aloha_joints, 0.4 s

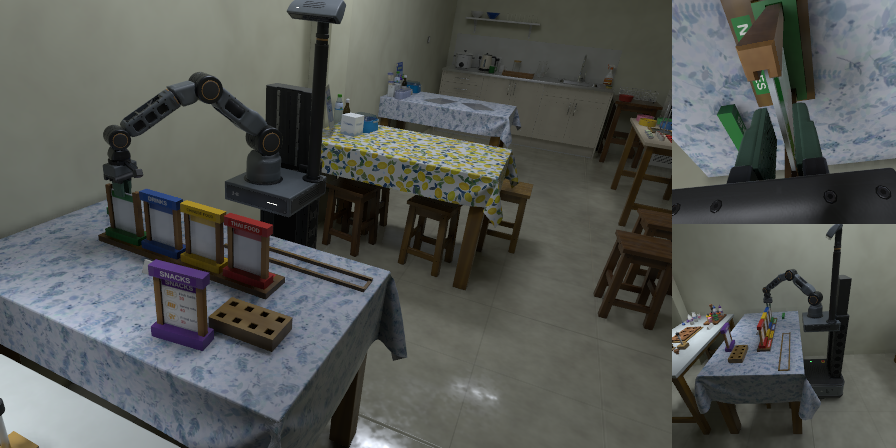R joints 27 43 79 -1 58 -117, 545 -247 197, -1 -2 -100, 100 1 -1, 18. Torso joints 553. Base. Camera 1617 1017 839, -83 -36 -42, -43 90 8
[0.464, 0.747, 1.380, -0.021, 1.012, -2.034, 0.19, 0.553, 0.000, 0.000, 0.000]

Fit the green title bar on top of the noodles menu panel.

[0.519, 0.667, 1.348, -0.019, 1.123, -2.092, 0.52, 0.553, 0.000, 0.000, 0.000]
